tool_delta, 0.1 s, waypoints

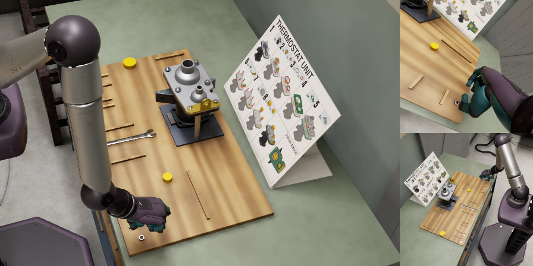R -66 1244 781, 1 100 0, 94 -1 34, 10, tips 18 29 106, 18 65 108, 6 43 74, -10 40 66, -21 39 59. Base. Camera 2104, 4 75 66, 100 -5 0

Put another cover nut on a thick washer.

R483481528500500500501t500500500i500501500m500500499r500500500l500500500 B500500500
